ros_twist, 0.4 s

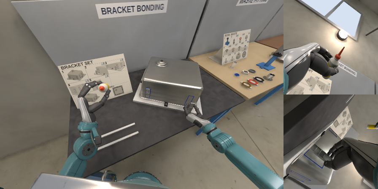R 520 -255 888, 99 -13 -7, 13 99 1, 21, tips 15 28 125, 21 64 125, 4 65 125. L 406 193 1111, 86 -48 18, -26 -72 -65, 30, tips 16 -23 125, 21 -67 126, 4 -68 125. Base. Head 6 48. Camera 136 8 1392, 66 7 -74, 10 -99 0

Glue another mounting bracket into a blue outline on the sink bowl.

right_twist: {linear: {x: 0.009, y: -0.002, z: -0.002}, angular: {x: -0.01, y: 0.00, z: 0.00}}
right_gripper: {position: 0.006}
right_thumb: {thumb_x: 0.000, thumb_y: 0.000, thumb_z: 0.000}
right_index: {index_x: 0.000, index_y: 0.000, index_z: 0.000}
right_middle: {middle_x: 0.000, middle_y: 0.000, middle_z: 0.000}
left_twist: {linear: {x: 0.000, y: 0.000, z: 0.000}, angular: {x: 0.00, y: 0.00, z: 0.00}}
left_gripper: {position: 0.015}
left_thumb: {thumb_x: 0.000, thumb_y: 0.000, thumb_z: 0.000}
left_index: {index_x: 0.000, index_y: 0.000, index_z: 0.000}
left_middle: {middle_x: 0.000, middle_y: 0.000, middle_z: 0.000}
cmd_vel: {linear: {x: 0.000, y: 0.000}, angular: {z: 0.000}}
head: {pan: 0.00, tilt: 0.00}
